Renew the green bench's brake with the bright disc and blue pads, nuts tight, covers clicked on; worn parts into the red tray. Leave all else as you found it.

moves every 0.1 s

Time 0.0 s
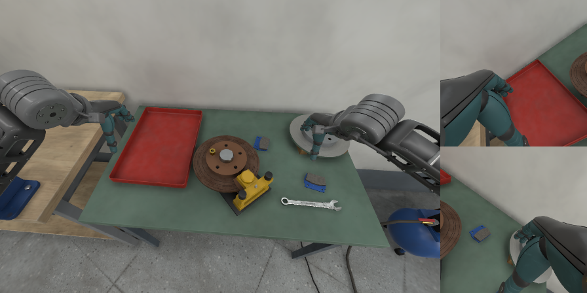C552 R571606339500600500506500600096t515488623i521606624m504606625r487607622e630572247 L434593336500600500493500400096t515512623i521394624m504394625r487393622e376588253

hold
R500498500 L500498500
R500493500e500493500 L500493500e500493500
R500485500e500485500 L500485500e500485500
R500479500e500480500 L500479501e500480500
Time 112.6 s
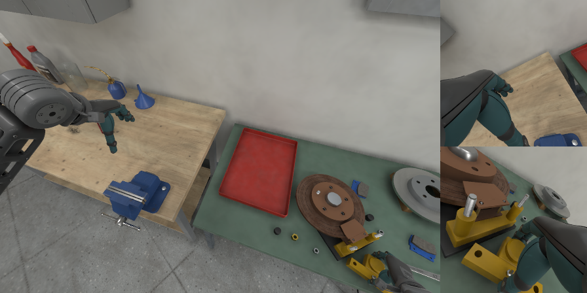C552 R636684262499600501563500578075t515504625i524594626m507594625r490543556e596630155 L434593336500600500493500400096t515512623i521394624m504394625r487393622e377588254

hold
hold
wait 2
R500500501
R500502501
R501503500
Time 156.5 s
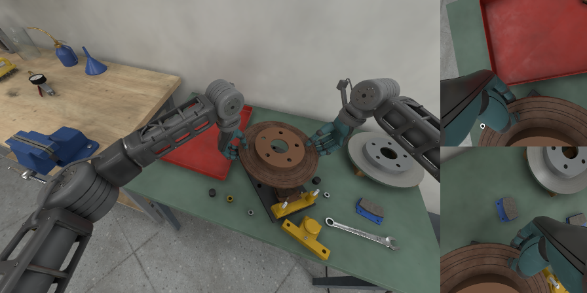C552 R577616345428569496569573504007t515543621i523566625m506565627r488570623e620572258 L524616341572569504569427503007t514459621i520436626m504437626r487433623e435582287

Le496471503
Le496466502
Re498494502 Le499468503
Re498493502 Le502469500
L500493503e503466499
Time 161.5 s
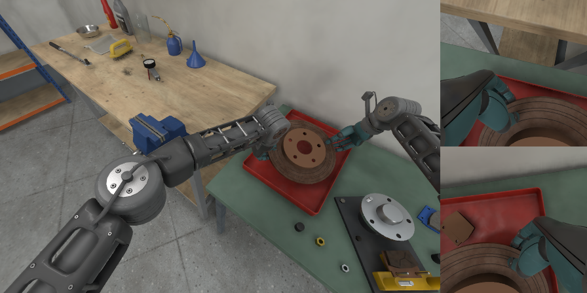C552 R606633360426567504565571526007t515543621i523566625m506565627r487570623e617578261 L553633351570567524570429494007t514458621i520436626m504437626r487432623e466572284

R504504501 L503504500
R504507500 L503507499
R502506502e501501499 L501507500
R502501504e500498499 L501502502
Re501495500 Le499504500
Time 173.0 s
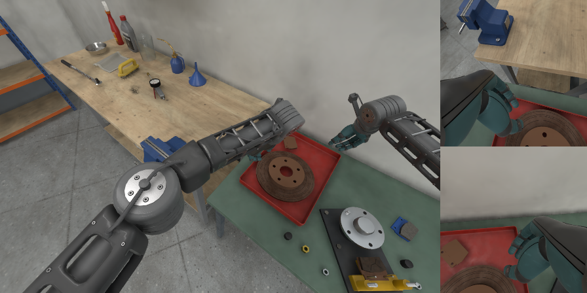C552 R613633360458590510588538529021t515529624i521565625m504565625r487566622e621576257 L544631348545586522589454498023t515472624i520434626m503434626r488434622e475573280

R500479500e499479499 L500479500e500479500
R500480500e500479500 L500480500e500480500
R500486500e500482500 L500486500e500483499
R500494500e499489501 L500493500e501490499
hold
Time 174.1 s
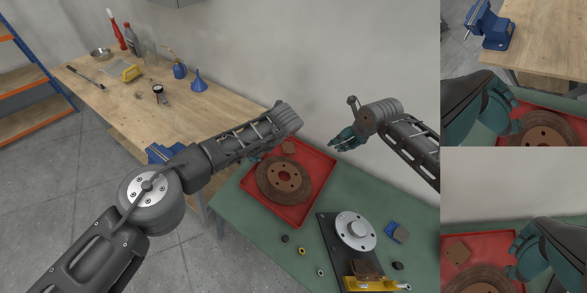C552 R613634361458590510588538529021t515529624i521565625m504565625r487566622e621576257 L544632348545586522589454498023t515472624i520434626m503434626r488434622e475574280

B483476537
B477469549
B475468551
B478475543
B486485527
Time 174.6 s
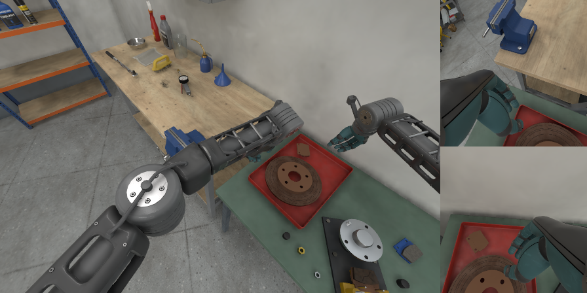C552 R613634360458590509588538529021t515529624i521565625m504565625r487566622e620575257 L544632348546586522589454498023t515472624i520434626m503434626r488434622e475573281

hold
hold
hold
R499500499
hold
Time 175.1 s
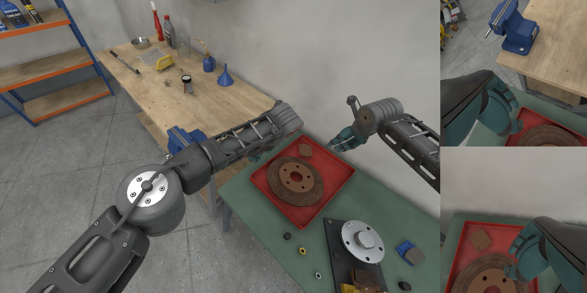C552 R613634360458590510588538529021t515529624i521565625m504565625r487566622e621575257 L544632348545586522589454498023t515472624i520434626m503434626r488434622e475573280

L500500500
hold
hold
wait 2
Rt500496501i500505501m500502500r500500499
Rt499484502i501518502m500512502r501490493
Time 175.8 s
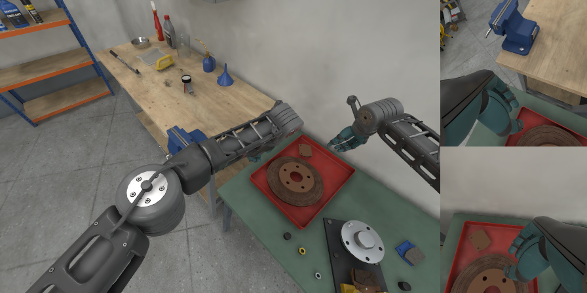C552 R613634360458590510588538529026t515527625i521569626m504566625r487565621e621575257 L544632348545586522589454498023t515472624i520434626m503434626r488434622e475574280

Rt499471501i502531501m501526502r502477477
Rt500466498i502531498m502534500r502475457
Rt501474497i502522496m502528498r502486457
Rm501516498r501498471
hold
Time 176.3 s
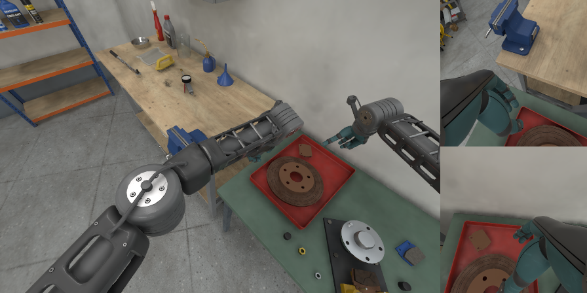C552 R613634360458590510588538529096t515488623i524605624m506605626r490540569e621575257 L544632348545586522589454498023t515472624i520434626m503434626r488434622e475574280

Rr500501495
hold
Rt500503501i500497501m500497500
R501502494500495499500
R501504484501488498500
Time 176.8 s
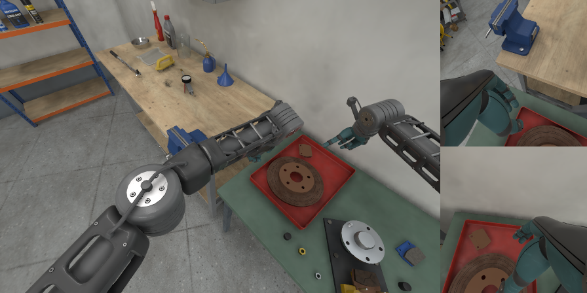C552 R613635359458591508587537533096t515490624i524603625m506603626r490540566e622576256 L544632348545586522589454498023t515472624i520434626m503434626r488434622e475574280

R503507473502480497500
R504509466502474496500
R504509463502471496500
R503509462502470496500
R503509461502470496500
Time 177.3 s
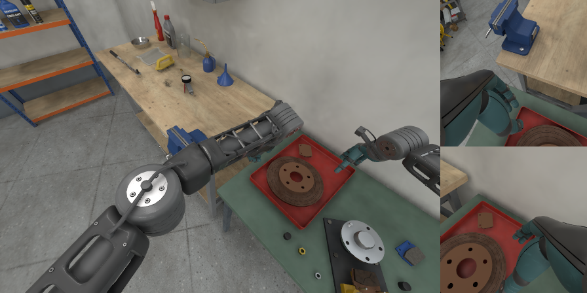C552 R615640339466594492562528573096t515491624i524603625m506603626r490540566e635577237 L544632348545586522589454498023t515472624i520434626m503434626r488434622e475573280

R503510461502471496500
R502510461502471496500
R502510461502470495500
R503510461502470495500
R503510461502471496500
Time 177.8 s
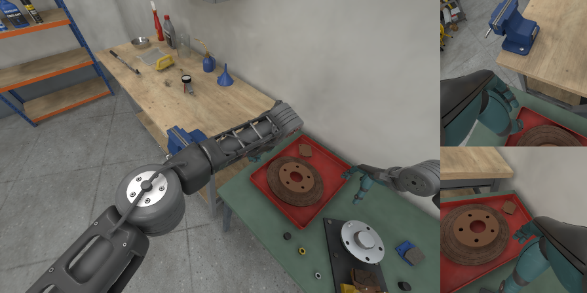C552 R618645317483597482515521597096t515491624i524603625m506603626r490540566e643575217 L544632348545586522589454498023t515472624i520434626m503434626r488434622e475573280

R502510460502471497500
R502510460503470498500
R503510460504470499500
R504510460504470500500
R504510459504470501500
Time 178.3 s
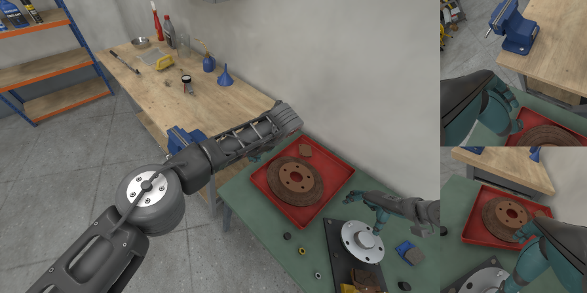C552 R620651295495599483462514592096t515491624i524603625m506603626r490540566e645570200 L544632348545586522589454498023t515472624i520434626m503434626r488434622e475574280

R503510459505470502500
R503511459505470502500e498495477 Le500500499
R504510460505470501500e498497479
R504509461505470501500
R504510459505470501500
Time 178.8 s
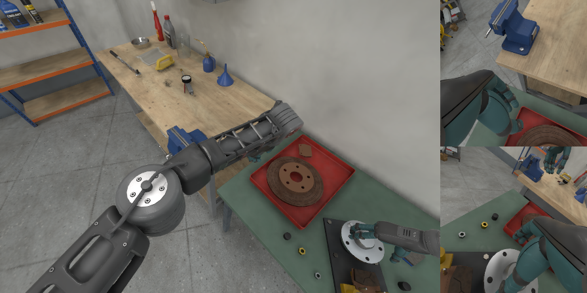C552 R622656273500600492419505558096t515491624i524603625m506603626r490540566e645567187 L544632348545586522589454498023t515472624i520434626m503434626r488434622e475574280

R504510459505470501500
R504511460505470501500
R503512467504475501500
R502515477502482501500
R501513487501490501500
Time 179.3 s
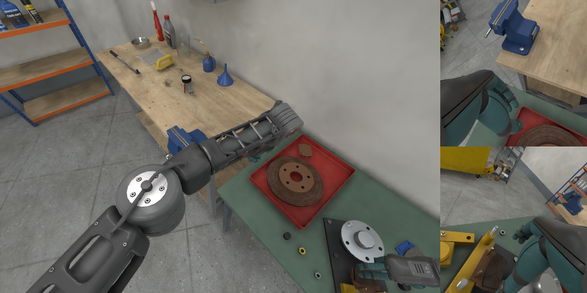C552 R624663256500600500402500518096t515491624i524603625m506603626r490540566e644566182 L544632348545586522589454498023t515472624i520434626m503434626r488434622e475574280

hold
hold
hold
R500502500
R500515500500499500500
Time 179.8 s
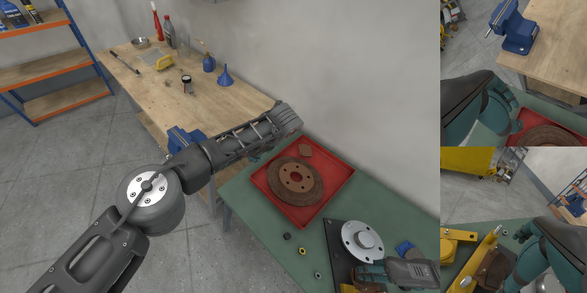C552 R624665256500600500401500517096t515491624i524603625m506603626r490540566e644566182 L544632348545586522589454498023t515472624i520434626m503434626r488434622e475574280

R500529500
R499535500
R499533500
R500520499
hold
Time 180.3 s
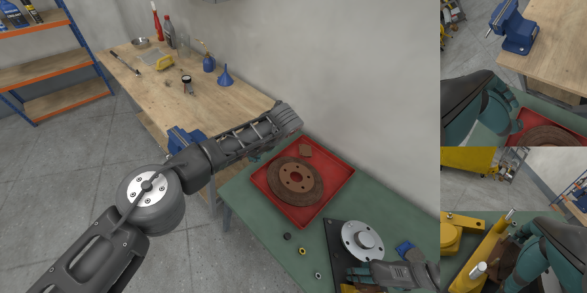C552 R624679256499600500401499516096t515491624i524603625m506603626r490540566e645570191 L544632348545586522589454498023t515472624i520434626m503434626r488434622e475574280

hold
Rt500505500i500494500m500496499
hold
Rt500505500i500495500m500495500
Rt500505500i500495500m500494500
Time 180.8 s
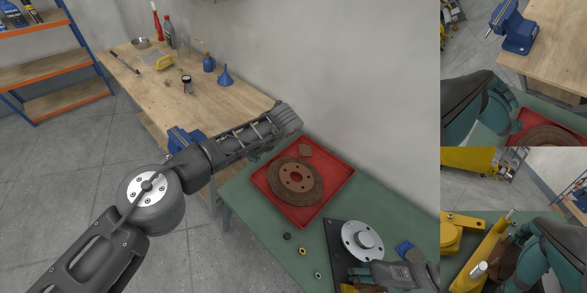C552 R624679256500600500401500517085t515497624i524596625m506598625r490540566e645570191 L544632348545586522589454498023t515472624i520434626m503434626r488434622e475574280

Rt500505500i500494500m500494500
Rt500505500i500495500m500495500
Rt500505500i500494500m500495500
Rt500505500i500499500m500495500
Rt500505500m500495500
Rt499500500i500501500m500495500
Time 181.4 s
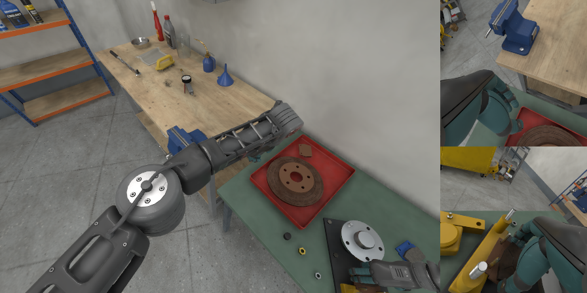C552 R624679256500600500401500517070t515504624i524591625m506589625r490540566e645570191 L544632348545586522589454498023t515472624i520434626m503434626r488434622e475574280

Rm500495500
Rt500510500i500494500m500496500r500500499
Rt501521499i499489500m500492499r500500497
Rt502529497i499486500m500488498
R500500500i499486500m500487498r500500497
Rt502528497i499484500m500485498r500500497
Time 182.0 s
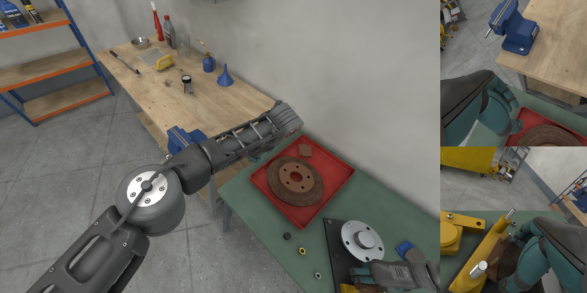C552 R624679256500600500401500517066t515507624i523590625m506587625r490540562e645570191 L544632348545586522589454498023t515472624i520434626m503434626r488434622e475574280

hold
Rr500500497
R500500500
R500499500r500501497
R500494500
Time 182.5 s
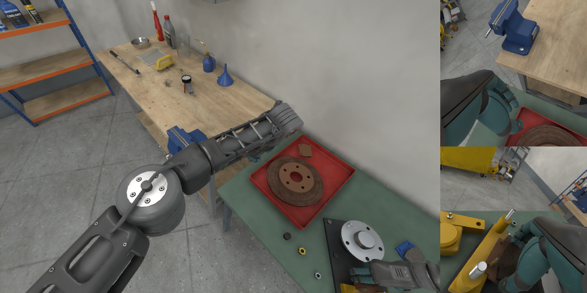C552 R624679256500600500401500517066t515506624i523589625m506586625r490541558e645570191 L544632348545586522589454498023t515472624i520434626m503434626r488434622e475574280

R500489500
R500486500i499486500r500501499
R500484500
R501484500
R500485500r500501499
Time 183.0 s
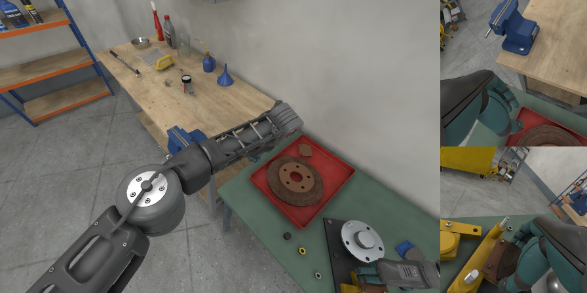C552 R624671256500600500401500516066t515506624i523589625m506586625r490542557e645568187 L544632348545586522589454498023t515472624i520434626m503434626r488434622e475574280

R500485500
R500483500e499500489
R500476500500502500500e496496484
R500466501500506500500e495493480
R501457504500512500500
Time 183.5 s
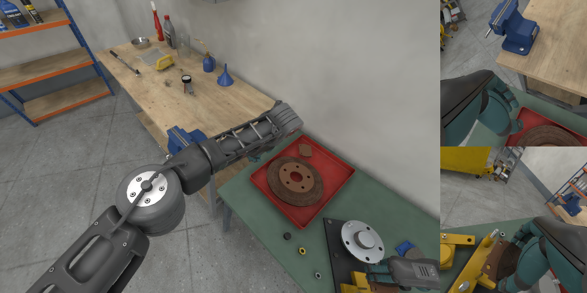C552 R624658256500600500403500523066t515506625i523589625m506586625r490543556e643565179 L544632348545586522589454498023t515472624i520434626m503434626r488434622e475574280

R502454512500519500500
R505471528500525500500
R508493544500528500500
R509508552500529500500
R509515554500529500500
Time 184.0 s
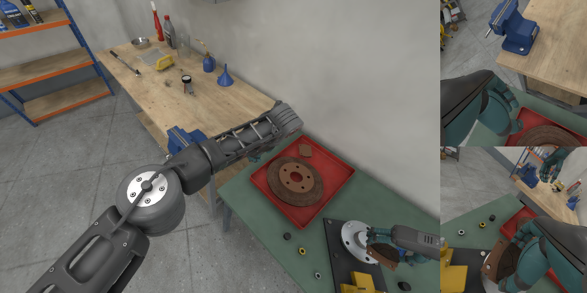C552 R627650276500600500425500566066t515506625i523589625m506586625r490543556e643564179 L544632348545586522589454498023t515472624i520434626m503434626r488434622e475574280

R509517553501528500500
R509517554501528500500
R510517554501528499500
R509517554501528499500
R509517554501527499500
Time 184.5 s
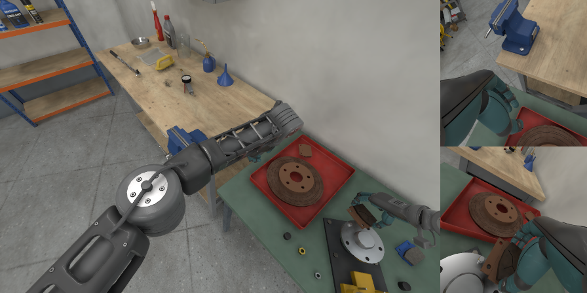C552 R632660305499600500468500595066t515506625i523589625m506586625r490543556e645571199 L544633348545586522589454498023t515472624i520434626m503434626r488434622e475574280

R509517554500527499500
R510516554500526499500
R510516554501525499500e489516547
R510517554501525499500
R510516555501525499500
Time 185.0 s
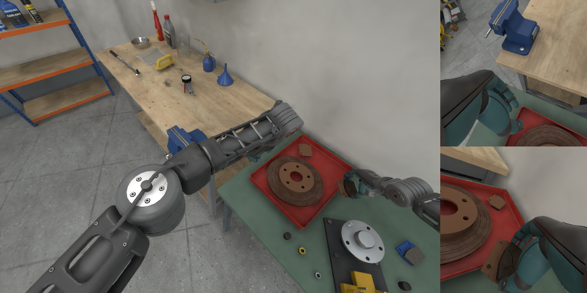C552 R636669334499600500515500599066t515506625i523589625m506586625r490543556e640581225 L544632348545586522589454498023t515472624i520434626m503434626r488434622e475574280

R510517555500525499500
R510516553500524498500
R508513545501521498500
R506510535501516499500
R504506519500509499500
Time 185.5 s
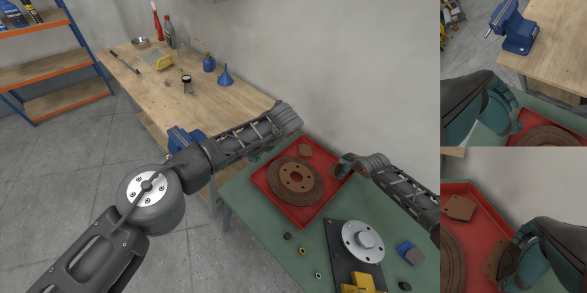C552 R640676357499600500550500586066t515506625i523589625m506586625r490543556e623592250 L544632348545586522589454498023t515472624i520434626m503434626r488434622e475574280

R502502507 L501500500
hold
R501500500500500499500
hold
hold
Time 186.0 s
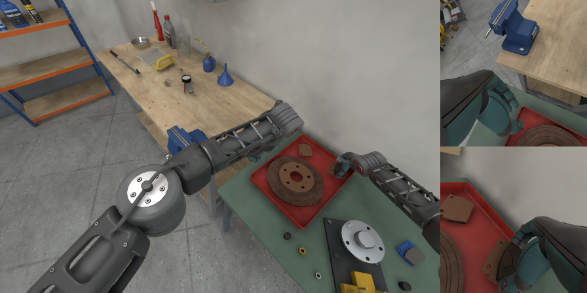C552 R640677358500600500551500586066t515506625i523589625m506586625r490543556e620593253 L544632348545586522589454498023t515472624i520434626m503434626r488434622e475574280

R498508500502500500500
R497516500503499501500
R497520500
R499516501501500501500
R500509501
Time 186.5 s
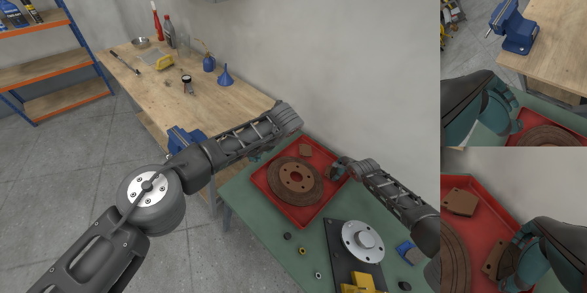C552 R639685358498600503551498586066t515506625i523589625m506586625r490543556e617597254 L544632348545586522589454498023t515472624i520434626m503434626r488434622e475574280

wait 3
R500499500
hold
R501500500
R501503500
R500505500
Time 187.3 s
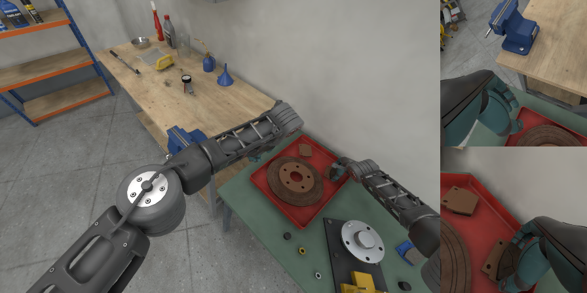C552 R639686358499600503551498586066t515506625i523589625m506586625r490543556e616598254 L544632348545586522589454498023t515472624i520434626m503434626r488434622e475574280

R500505500
R500504501
R500499500
hold
hold
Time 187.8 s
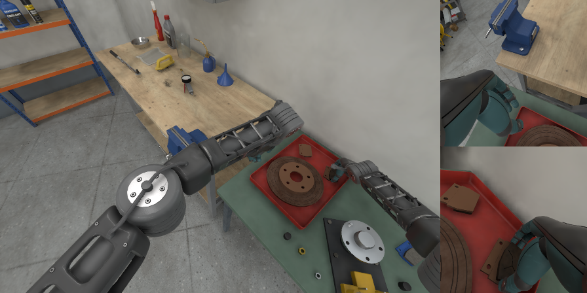C552 R639687357498600503551498586066t515506624i523589625m506586625r490543556e616599254 L544632348545586522589454498023t515472624i520434626m503434626r488434622e475574280

hold
R500499502
hold
R500500501t501526497i500487500m500488498
Rt500512500i500494500m500494499
Rt500499500i500501500m500501500
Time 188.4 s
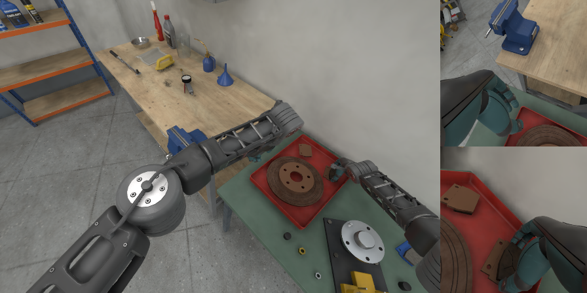C552 R639687358498600503551498586067t515506624i524589625m506586625r490543556e615599254 L544632348545586522589454498023t515472624i520434626m503434626r488434622e475574280

Rt500497500i499503500m500503500
Rt500496500i500504500m500504500
Rt500489500i500508501m500513500r500499503
R500500500i500508500m500511500r500499505
Rt500494500i500504500m500507500r500499505
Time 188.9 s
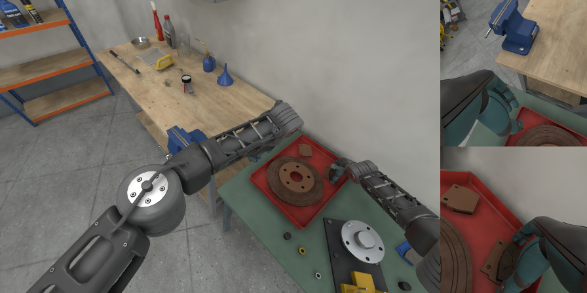C552 R639687358499600503551498586090t515494625i524599626m506599626r490542560e615599254 L544632348545586522589454498023t515472624i520434626m503434626r488434622e475574280

Rr500499506
Rt500501500r500499505
Rr500499504
hold
hold
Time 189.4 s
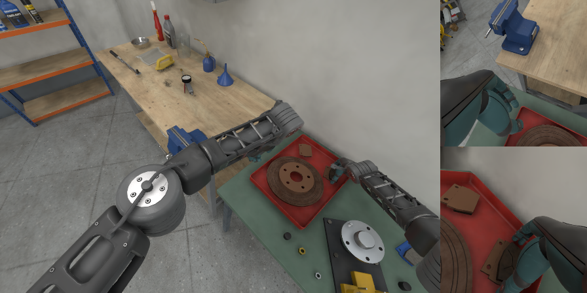C552 R639687358499600503551498586090t515494625i524600626m506600626r490540566e615599254 L544632348545586522589454498023t515472624i520434626m503434626r488434622e475574280

R500485500
R500470499500499500500t500497500i500503500m500503500
R504463491500497500500
R506467480500495500500 L501500500
R509481464499492500500
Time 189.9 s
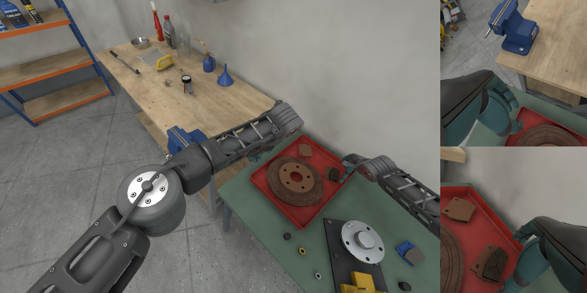C552 R641672352499600503546498589095t515492624i524602625m506602626r490540566e627591246 L544632348545586522589454498023t515472624i520434626m503434626r488434622e475574280

R512495453499490500500
R514502447499490500500e528484453
R515504446500490500500e524483454
R515503446500490501500e519484454
R514503446499490501500e515484457
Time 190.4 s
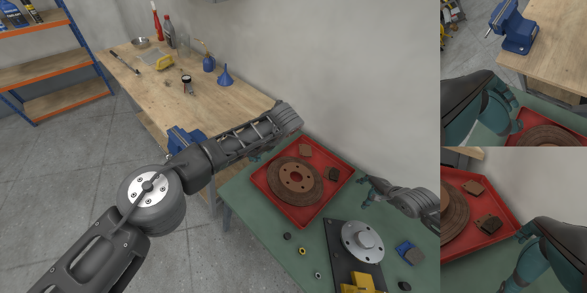C552 R649673323499600503528498596096t515492624i524602625m506603626r490540566e641583221 L544632348545586522589454498023t515472624i520434626m503434626r488434622e476574280

R514503447499490500500
R514503447499490500500
R514502446499491501500
R514503447499491501500
R513503451499491500500
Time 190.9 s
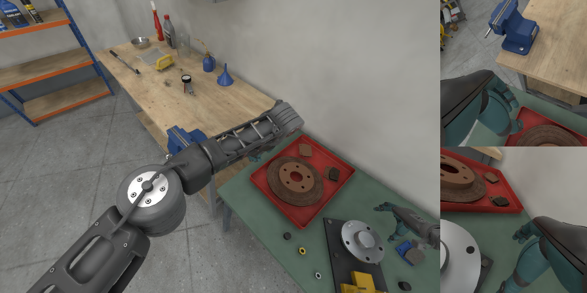C552 R657674294499600501511499599096t515492624i524602625m506603626r490540566e645573200 L544632348545586522589454498023t515472624i520434626m503434626r488434622e476573280

R512502455500491500500
R511502455500491500500
R512502454499491500500e496495470 Le500500499
R512502453499491500500
R512502451500491500500
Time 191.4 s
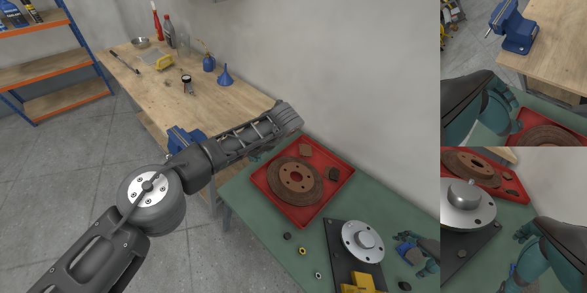C552 R664675269500600501495499600096t515492624i524602625m506603626r490540566e644568183 L544632348545586522589454498023t515472624i520434626m503434626r488434622e476573280

R513503448500490500500
R514503447500490500500
R514502447500490500500
R514502447499490500500
R514503447499490500500
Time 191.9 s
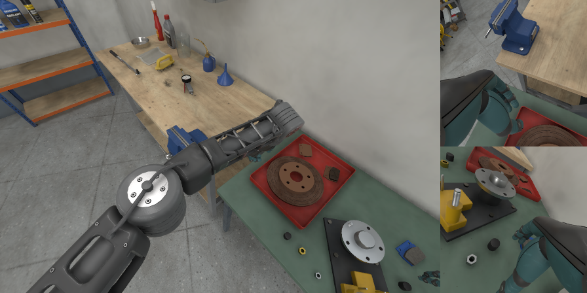C552 R672676240500600500477500597096t515492624i524602625m506603626r490540566e638571164 L544632348545586522589454498023t515472624i520434626m503434626r488434622e476573280

R514503447500490500500
R514502447500491500500
R514502447499491500500e487513481
R513504452499491500500e489516486
R510510464500494500500e493519493
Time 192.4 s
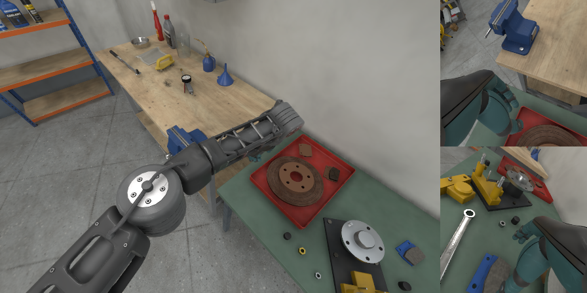C552 R679678213500600500461499592096t515491624i524602625m506603626r490540566e631578153 L544632348545586522589454498023t515472624i520434626m503434626r488434622e476573280

R506511479500496500500e496516498
R502507492e498509500
R501502498e499502500
hold
hold
hold
